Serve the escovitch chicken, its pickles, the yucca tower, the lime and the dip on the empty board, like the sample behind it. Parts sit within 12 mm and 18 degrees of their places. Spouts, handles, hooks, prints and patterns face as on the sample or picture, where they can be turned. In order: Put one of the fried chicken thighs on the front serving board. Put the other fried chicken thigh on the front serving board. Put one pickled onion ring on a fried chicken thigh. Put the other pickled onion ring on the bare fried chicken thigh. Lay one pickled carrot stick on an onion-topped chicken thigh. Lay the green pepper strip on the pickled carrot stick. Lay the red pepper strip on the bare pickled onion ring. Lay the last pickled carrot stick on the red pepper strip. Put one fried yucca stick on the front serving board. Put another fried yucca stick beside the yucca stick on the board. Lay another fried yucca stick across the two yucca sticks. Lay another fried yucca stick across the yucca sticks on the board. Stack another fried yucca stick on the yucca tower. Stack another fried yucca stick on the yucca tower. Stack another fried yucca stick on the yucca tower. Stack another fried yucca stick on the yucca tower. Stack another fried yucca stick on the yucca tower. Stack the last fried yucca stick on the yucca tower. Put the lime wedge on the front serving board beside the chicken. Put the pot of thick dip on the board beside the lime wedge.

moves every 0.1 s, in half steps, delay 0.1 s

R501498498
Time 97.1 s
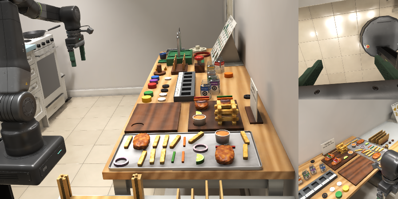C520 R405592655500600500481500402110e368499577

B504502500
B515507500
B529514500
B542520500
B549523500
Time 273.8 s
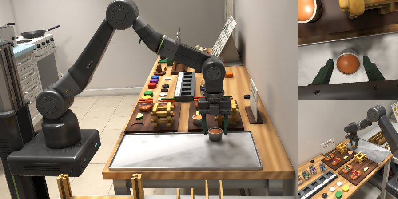C520 R547639527500600500598500481061e474528552

hold
R498498499
hold
hold
hold
R498498499500500500497
R498498499500500500496
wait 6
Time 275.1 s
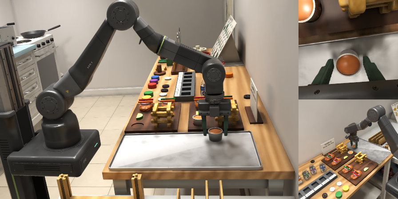C520 R547640527500600500598500481061e474528552

R497498501500500500497
hold
R497498501500500500497
hold
R498498499500500500497
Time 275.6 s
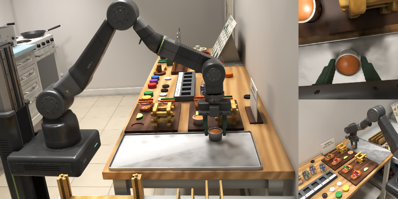C520 R547640527500600500598500481051e474528552

hold
R498488499
R497470501
R485446508
R464424520
R441416531
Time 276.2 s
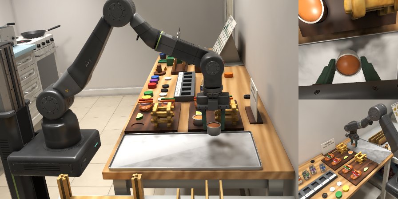C520 R544629529500600500598500481051e468522553

R426422539
R416436544
R409446546
R404456551
R401464552
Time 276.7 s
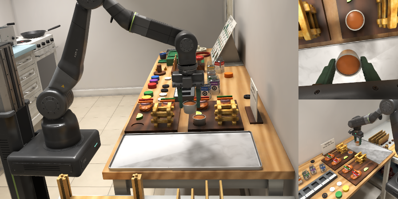C520 R521613541500600500598500481051e444506559

R401472552
R399482551
R399494553
R398506555
R403522553
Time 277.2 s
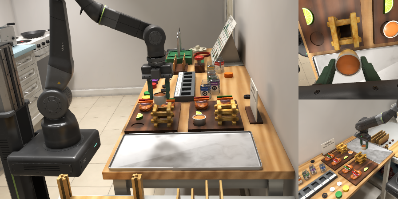C520 R495610555500600500598500481051e419498563

R407540547
R422562540
R439582533
R459588522
R477582512
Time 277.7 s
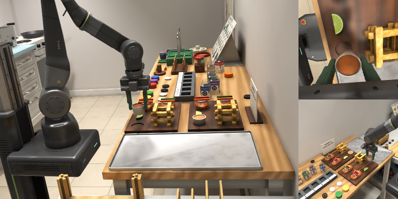C520 R476627565500600500598500481051e417498566

R491564503
R497542501
R498520499
R498506499
hold
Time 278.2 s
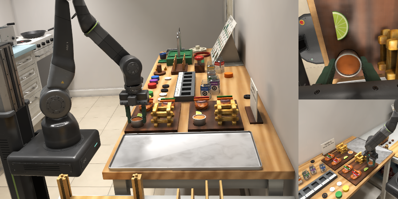C520 R475638566500600500598500481051e426500569

hold
R500500500500500500524
hold
hold
hold
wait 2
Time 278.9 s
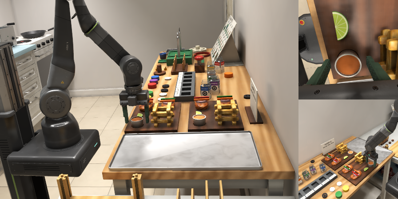C520 R475638566500600500598500481075e426500569

R498490499
R498472499
R497442501
R496412505
R493396516
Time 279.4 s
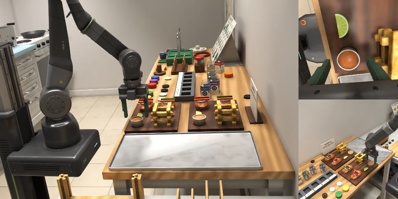C520 R475626566500600500598500481075e414498565

R488394530
R483402545
R478416560500500500500
R479438558
R485464546
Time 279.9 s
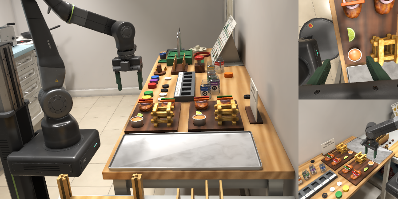C520 R470602579501600500598499481075e393496558

R491484527
R498494512
hold
hold
hold
hold
